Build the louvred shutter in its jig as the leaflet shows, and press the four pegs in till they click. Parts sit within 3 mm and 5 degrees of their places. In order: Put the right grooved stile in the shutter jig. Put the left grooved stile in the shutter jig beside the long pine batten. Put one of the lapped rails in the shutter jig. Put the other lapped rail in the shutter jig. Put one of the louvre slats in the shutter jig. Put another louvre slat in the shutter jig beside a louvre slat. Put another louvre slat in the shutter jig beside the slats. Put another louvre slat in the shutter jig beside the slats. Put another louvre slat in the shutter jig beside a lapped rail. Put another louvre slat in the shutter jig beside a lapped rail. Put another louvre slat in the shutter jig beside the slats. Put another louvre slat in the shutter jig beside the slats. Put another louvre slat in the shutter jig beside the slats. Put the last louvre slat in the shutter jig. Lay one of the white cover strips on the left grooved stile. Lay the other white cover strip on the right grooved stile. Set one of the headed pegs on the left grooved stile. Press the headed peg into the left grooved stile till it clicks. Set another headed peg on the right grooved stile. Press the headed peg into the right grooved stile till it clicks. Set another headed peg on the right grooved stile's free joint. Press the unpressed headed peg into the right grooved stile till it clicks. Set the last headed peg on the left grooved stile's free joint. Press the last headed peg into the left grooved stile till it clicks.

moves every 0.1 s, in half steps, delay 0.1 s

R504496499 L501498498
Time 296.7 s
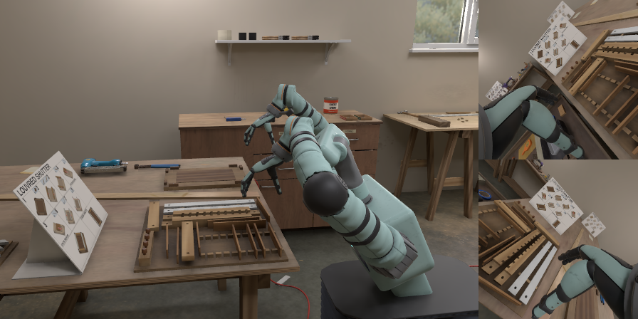C516 R520592620500600500400500493081t513490603i518589604m503590605e592593654 L516602517500600500600500507080t513510603i518411604m503410605e546576446

hold
Ri501500500 L504496499
R501498498m501500500 L504496499
Ri502500500m502500500
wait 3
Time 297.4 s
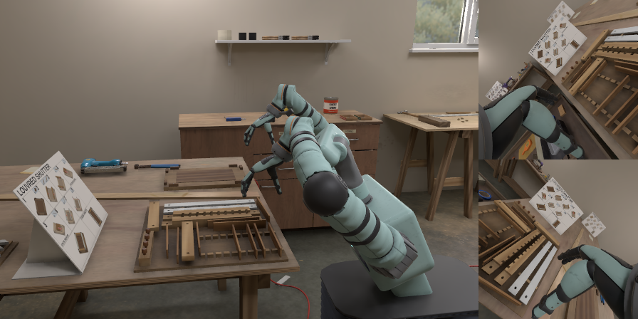C516 R520592620500600500400500493081t513490603i520589604m505590605e592593654 L516602517500600500600500507080t513510603i518411604m503410605e546576446

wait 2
B500505505
B500516516
R504494491 B499525525
B499525524
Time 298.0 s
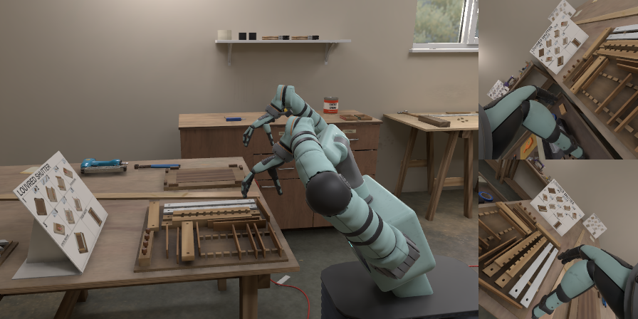C516 R519593616500600499400500490081t513490603i520589604m505590605e589593650 L517602513500600499600500510080t513510603i518411604m503410605e548576441

B500515514
hold
B500501501
B500502502
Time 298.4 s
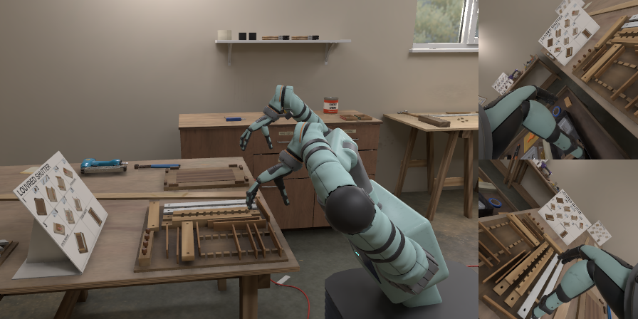C516 R516591600500600501401500486081t513490603i520589604m505590605e585593641 L519602497500600501599500514080t513510603i518411604m503410605e553576431

B500503503
B500504504
B500505505
B500505505
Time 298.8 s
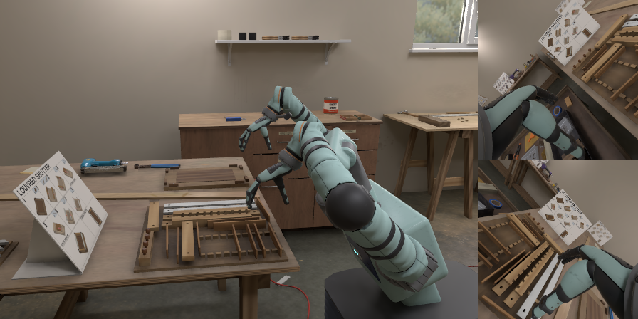C516 R515592599500600500401500485081t513490603i520589604m505590605e584593640 L519602496500600500599500515080t513510603i518411604m503410605e554576428

B500506506
B500507507
B500507507
B499508508
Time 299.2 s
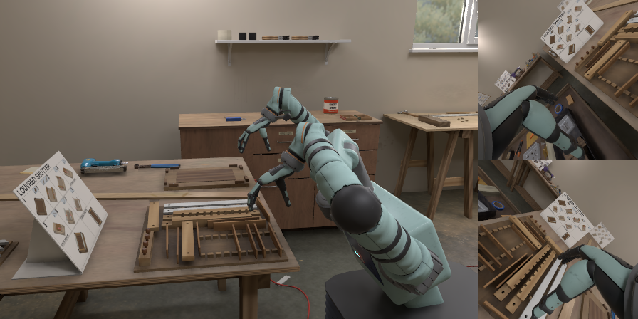C516 R514592595500600500401500483081t513490603i520589604m505590605e582593636 L520602492500600500599500517080t513510603i518411604m503410605e556576425

B499509509
B500510509
B500510509
B500510510
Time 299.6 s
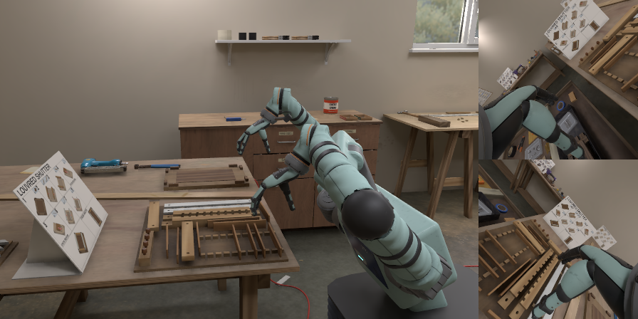C516 R514592588500600500402500480081t513490603i520589604m505590605e580593631 L522602486500600500598500520080t513510603i518411604m503410605e560576419

B500510510
B500510510
B500511511
B500511511
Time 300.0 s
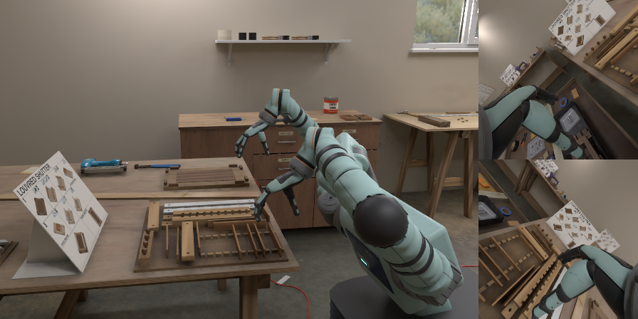C516 R512592580500600500402500478081t513490603i520589604m505590605e577593625 L523602479500600500598500522080t513510603i518411604m503410605e564576412

B500510510
B500510510
B500510510
B499510509
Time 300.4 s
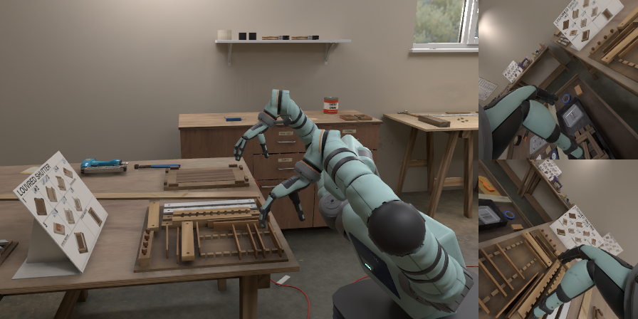C516 R511592571500600500403500474081t513490603i520589604m505590605e575593618 L526602469500600500597500526080t513510603i518411604m503410605e568576405

B499509509
B500509509
B500509508
B500508508
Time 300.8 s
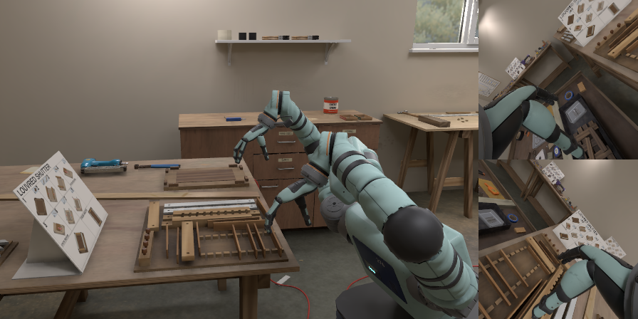C516 R511592563500600500404500472081t513490603i520589604m505590605e573593613 L529602462500600500596500529080t513510603i518411604m503410605e573576399

B500507507
B500506506
B500505506
B500505505
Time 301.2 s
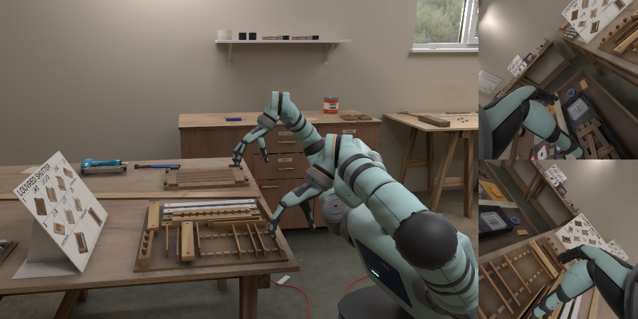C516 R510592558500600500405500470081t513490603i520589604m505590605e572593608 L530602457500600500595500530080t513510603i518411604m503410605e576576395

B500504504
B500503503
B500502502
hold
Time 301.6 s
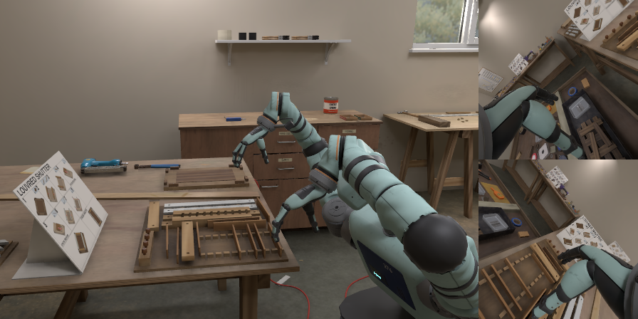C516 R510592554500600500405500468081t513490603i520589604m505590605e571593605 L531602454500600500595500532080t513510603i518411604m503410605e578576392

hold
hold
hold
hold
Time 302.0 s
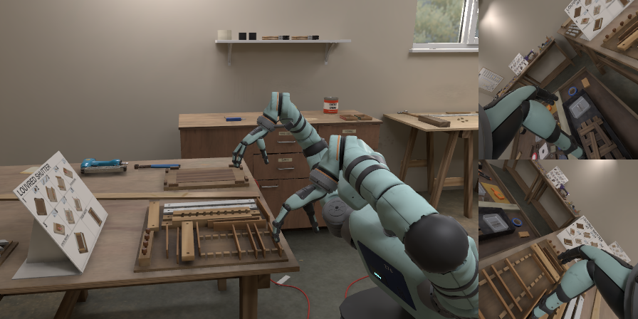C516 R510592553500600500405500468081t513490603i520589604m505590605e571593605 L532602453500600500595500532080t513510603i518411604m503410605e578576392

hold
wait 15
R502498499 L504492499e504492501
R502500499 L506486498e515480502
Re496492507 L506480500e519472503
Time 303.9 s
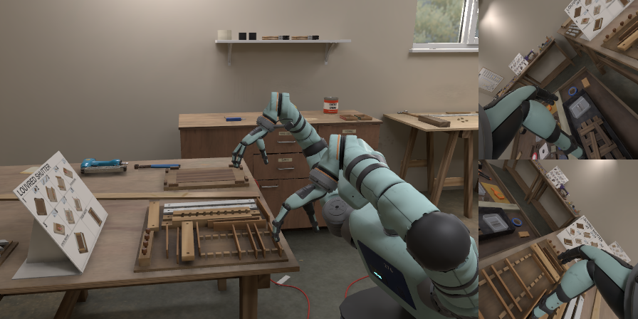C516 R510592554500600500405500468081t513490603i520589604m505590605e571593605 L532601453500600500595500532080t513510603i518411604m503410605e579575392

Re496488509 L506478500501500502500e518470503
Re499484511 L504472501e518466503
R501500498e503478512 L504470499e516462506
Re508472512 L504466499e516458506
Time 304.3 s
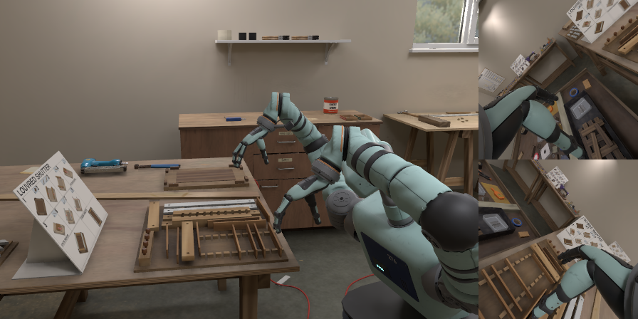C516 R510592554500600500405500468081t513490603i520589604m505590605e572590608 L532596454499600500595501532080t513510603i518411604m503410605e584568393

Re511466511 L504462499e516456506
Re513462511 L504462499e516454506
Re515458510 L501460498e516452506
Re515456510 L501458498e517450508
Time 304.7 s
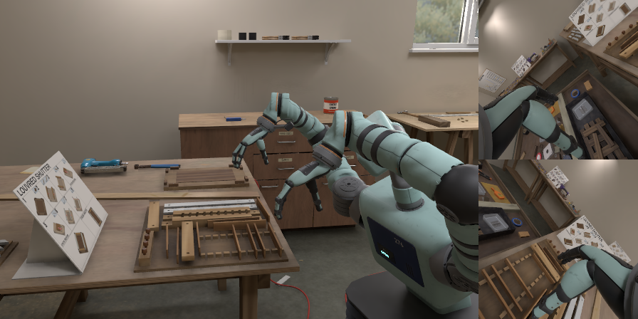C516 R510592553500600500405500468081t513490603i520589604m505590605e575583610 L533588454499600500595501532080t513510603i518411604m503410605e589557395

Re513456509 L501456498e515452508
Re511456509 L502456499e513454509
Re510456507 L501456498e512454507
Re508456508 L501456498e512454507
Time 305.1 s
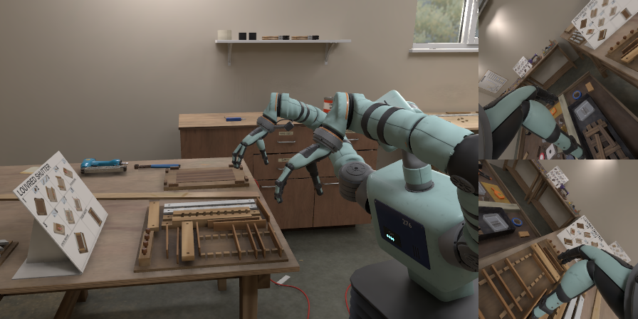C516 R510592553500600500405500468081t513490603i520589604m505590605e580573613 L533578454500600500595501532080t513510603i518411604m503410605e593545397

R504496499e506456507 L501458498e512454507
Re506456507 L501460498e510456507
Re504458505 L502464499e508458506
Re500458506 L501466498e508460506
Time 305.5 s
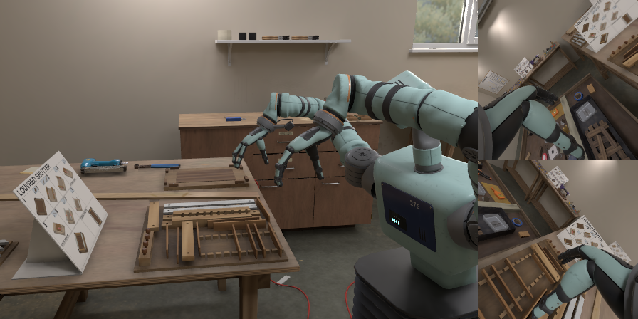C516 R510592554500600500405500468081t513490603i520589604m505590605e582563614 L532570454500600500595500532080t513510603i518411604m503410605e596535399

R502496499e499464504 L501470498e508464506
Re499472502 L501472498e505470505
R504496499e497478503 L501478498500500500500e504478505
Re499482502 L501480498e503482503
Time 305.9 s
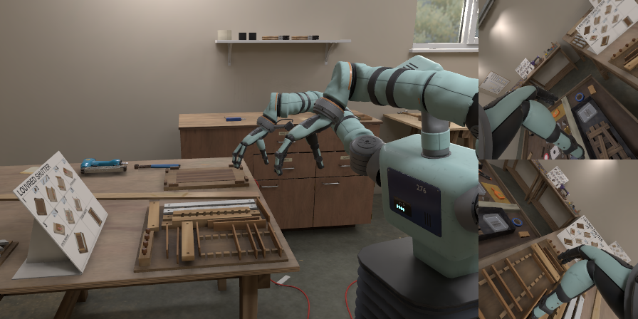C516 R510592554500600500405500468081t513490603i520589604m505590605e583555615 L532564454500600500595500532080t513510603i518411604m503410605e598526400

R504494499 L501484498e501486504
L501490498e501492502
Le501498502
hold
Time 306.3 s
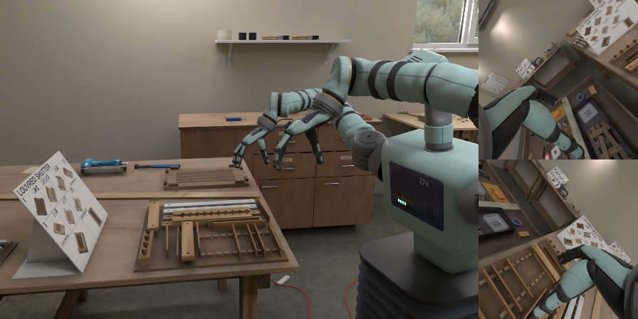C516 R510592554500600500405500468081t513490603i520589604m505590605e583552616 L532562453500600500595500532080t513510603i518411604m503410605e599523400

hold
L504494499500500500500
hold
R502496499500502500500t500502501i500495501m500497500 L505496496
R498502507500508500500t500508501i500489501m500492500 L513496486500498500500
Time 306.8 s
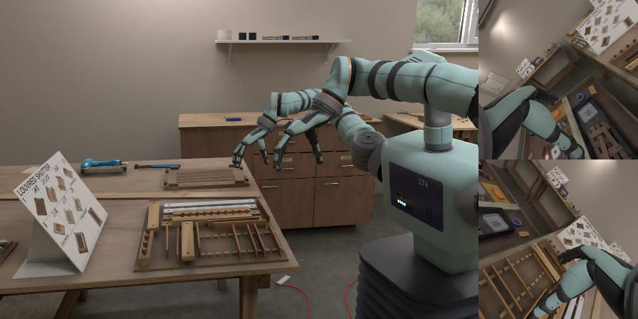C516 R510592554500600500405500468081t513490603i520589604m505590605e583552616 L532562453500600500595500532080t513510603i518411604m503410605e599523401

R490510515500518500500t500512501i500486501m500488500 L525496472500496500500
R479522531501536502500t500511501i500489500m500488500 L544496448500494500500
R469532544501552502500t500509501i500489500m500488500 L559496430500490500500
R464538549502560499500t500505499i500491500m500488500 L567496419500488500500
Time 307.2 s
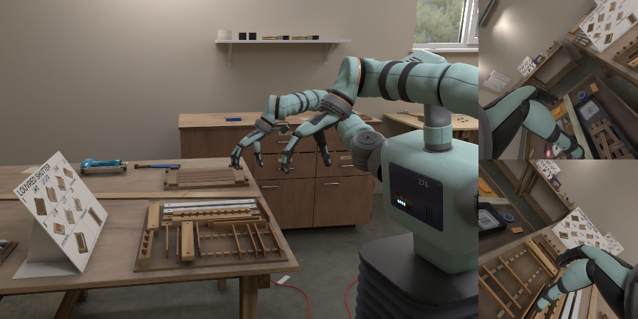C516 R508594556501600499402500479068t513497604i520576606m505580605e582552615 L535562449500600500594500534080t513510603i518411604m503410605e605523395

R461542554502564499500t500503498i500496500m500495500 L568496417499488498500
R460544557502564501500t500506499i500497500m500495500 L570496414499488498500
R460544557502564501500t500502500i500499500m500499500 L570496414499488498500
R460544557502564501500t500508500i500493499m500493499 L570496416499486498500
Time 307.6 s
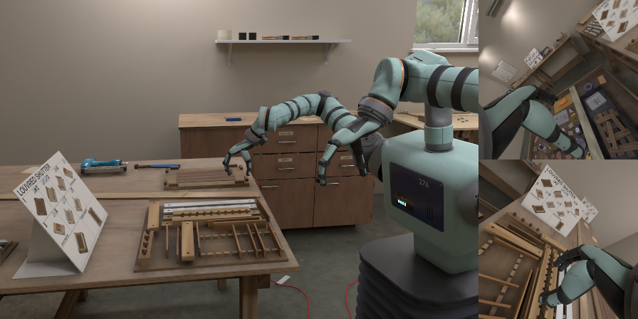C516 R498605570501600499405501530048t513507605i520567606m505568605e575555614 L551562429499600500590501543080t513510603i518411604m503410605e622527382

R460542557502564501500t500502500i500499500m500498500 L570496416499486498500
R459542555502566501500t500504500 L570496414499488498500
R459544555502566501500 L570496414499488498500
R459544555502564501500e445534474 L570498416499488498500
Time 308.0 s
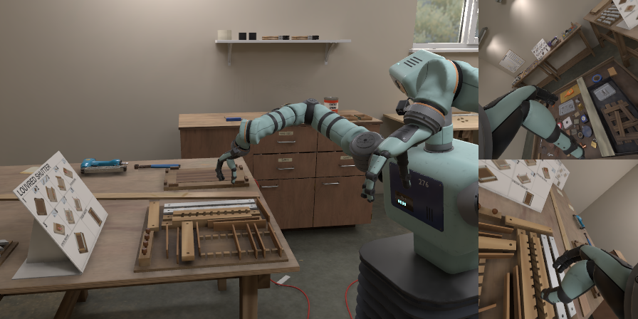C516 R488615582501600499430501572040t513512605i520564605m505564605e564562612 L566562410499600501586501551080t513510603i518411604m503410605e640537373

R461546554502562501500e446536471 L568498417499488498500
R463552552502560501500e445542467 L566496417499488498500
R467562546502552501500 L564496424497488497500
R481572530502534501500 L548496443497490497500
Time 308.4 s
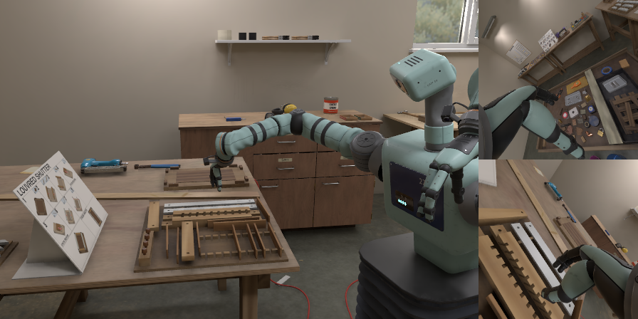C516 R480625593501600499466501594039t513513605i520565606m505565605e552570606 L579562394499600501582500558080t513510603i518411604m503410605e656551369

R492576515502516501500 L532496464499494498500
R497560505 L516498483
R502538501
R504518501 L504496499
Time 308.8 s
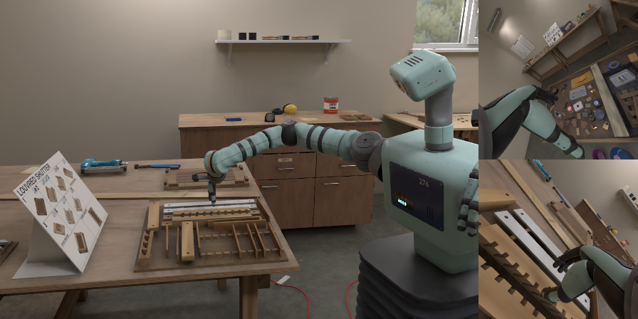C516 R476641598501600500487500599039t513513605i520565606m505565605e547579601 L587562383500600501578500562080t513510603i518411604m503410605e662558368

R502504499
hold
hold
hold
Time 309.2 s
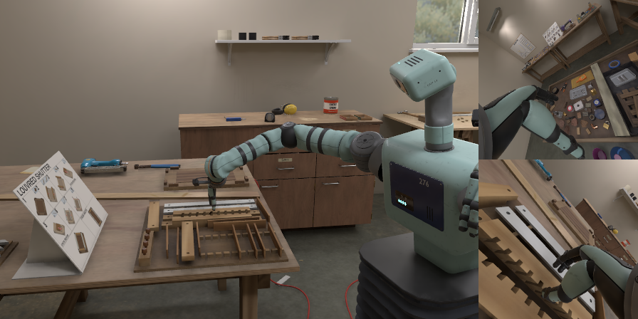C516 R476645598500600500487500599039t513513605i520565606m505565605e546580601 L588562383500600500578500562080t513510603i518411604m503410605e662558368

hold
R504494501 L504496501
R504492501 L504494501
hold
hold
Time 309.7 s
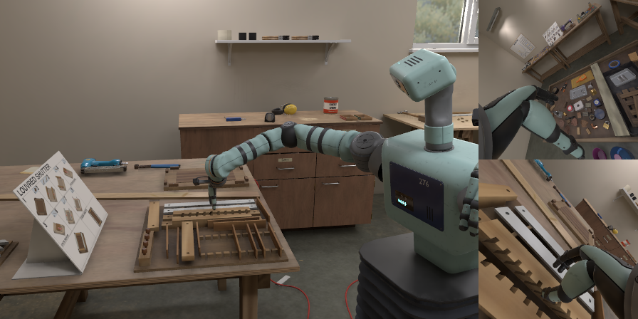C516 R476645598500600500487500599039t513513605i520565606m505565605e547580601 L588561383500600500578500562080t513510603i518411604m503410605e662558368

hold
R502508499
R502522499
R502526501
R502524501
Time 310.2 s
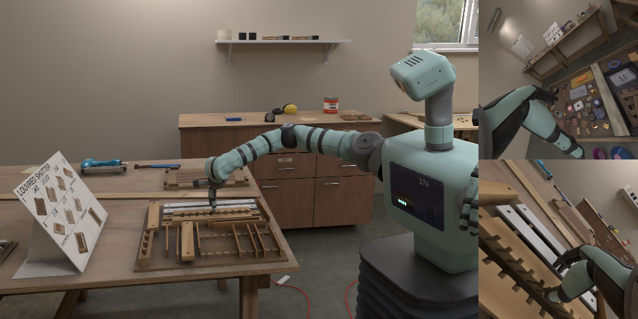C516 R476647598500600500487500599039t513513605i520565606m505565605e546581601 L588561383500600500578500562080t513510603i518411604m503410605e662557368

R502512499
hold
hold
R502498501t500502500i500497500m500497500
R502498501t500505500i500494500m500495500
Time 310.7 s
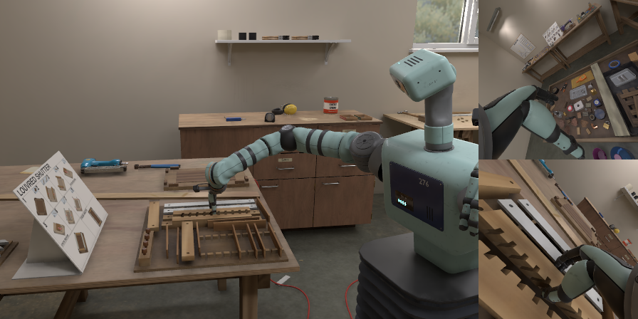C516 R476651598500600500487500599039t513513605i520565606m505565605e546583601 L588561383500600500578500562080t513510603i518411604m503410605e662557368

Ri500494500m500495500
Rt500505500i500494500m500495500
Rt500501500i500498500m500499500
Rt500508499i500495499m500497499
Rt501516496i499492497m500494497
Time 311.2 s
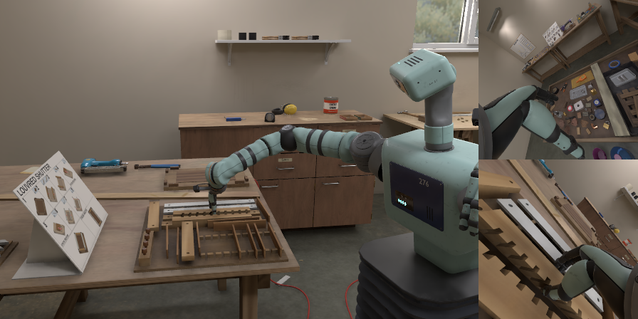C516 R476651599500600500487500599030t513517605i520559606m505560605e546583601 L588561383500600500578500562080t513510603i518411604m503410605e662557368

Rt501521494i499490497m500491497
R502494499
R502482499i499489497m499490497
R502468499
R502454499t502519495
R502440499
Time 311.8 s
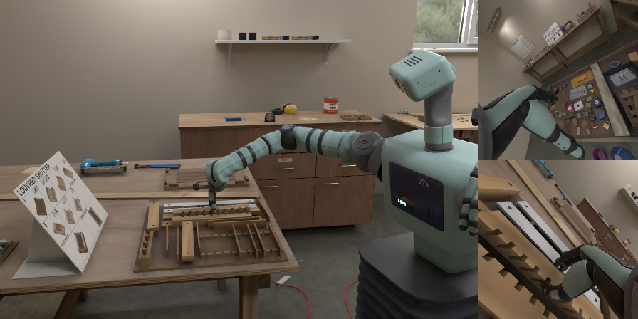C516 R476649599501600500487500599029t512518604i520559605m505560605e546581601 L588561383500600500578500562080t513510603i518411604m503410605e662557368

R504428501
R502420499
R502434499
R502456499
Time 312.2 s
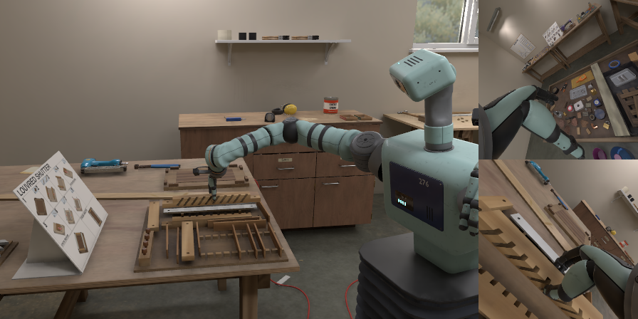C516 R477636599500600500487500599029t513518604i520559605m505559605e548575603 L588561383500600500578500562080t513510603i518411604m503410605e662557368

R502478499
hold
hold
hold
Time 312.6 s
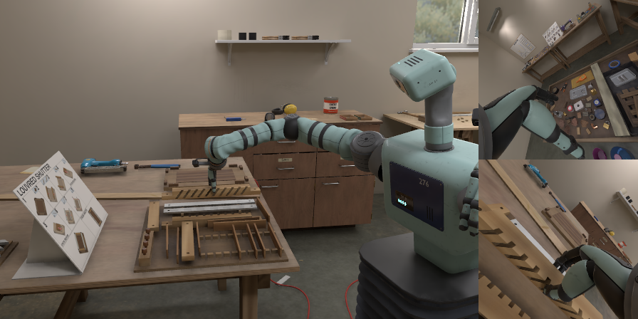C516 R476629598500600500487500599029t513518604i520559605m505559605e549573603 L588561383500600500578500562080t513510603i518411604m503410605e662557368

B500498499
R502494499 B500492498
B500483496
B500473493
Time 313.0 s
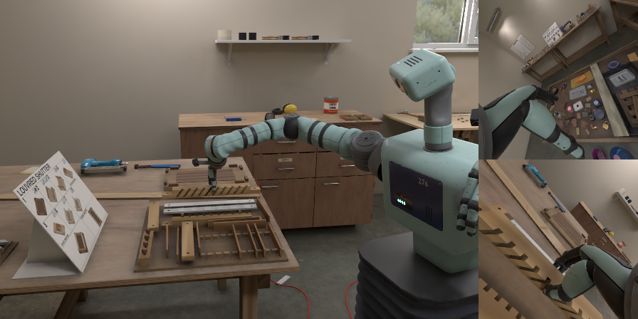C516 R476628601500600501487499599029t513518604i520559605m505559605e549573604 L587562384500600501579499562080t513510603i518411604m503410605e661557370

B499465491
B499457489
Rt503520495i498489498m500491497 B499450487
B499444486
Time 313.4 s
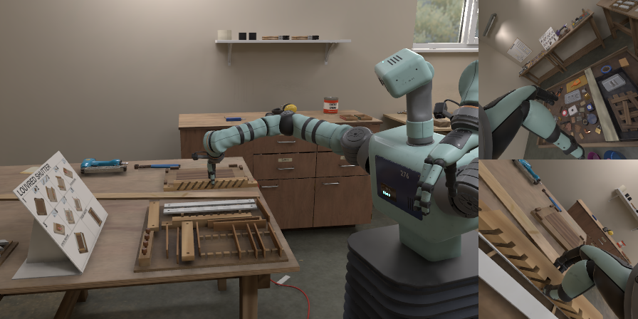C516 R475629619500600500490500599029t513518604i520559605m505559605e547573621 L579561400500600500580500560080t513510603i518411604m503410605e653557383

B499439485
B498436483
B499433483
B500431484
